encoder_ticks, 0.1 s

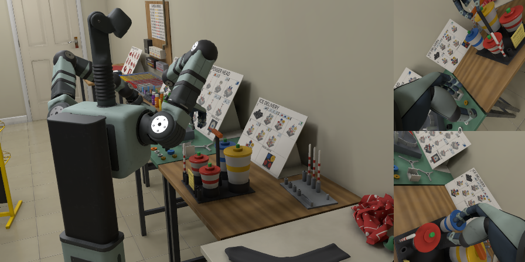R joints 143 16 53 120 65 -1 27, 477 -120 265, 1 4 -100, 93 -37 -1, 22, tips 12 22 105, 20 56 106, 6 56 105, -8 34 55. L joints 139 31 28 105 12 -16 -62, 533 141 228, 3 1 -100, -64 77 -1, 54, tips 13 -6 104, 18 -72 106, 3 -73 105, -10 -73 102. Torso joints 751. Base. Camera -1095 -905 813, 85 42 -31, 43 -90 -5
3675,2230,2647,3415,2784,2031,2358,22,12,22,105,20,56,106,6,56,105,-8,34,55,3624,2400,2369,3242,2180,1865,1342,54,13,-6,104,18,-72,106,3,-73,105,-10,-73,102,751,0,0,2048

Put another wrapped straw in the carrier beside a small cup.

3725,2309,2605,3393,2788,2002,2255,22,12,22,105,20,57,106,6,56,105,-8,34,55,3625,2400,2369,3243,2181,1865,1342,54,13,-6,104,18,-73,106,3,-73,105,-10,-72,102,751,0,0,2048
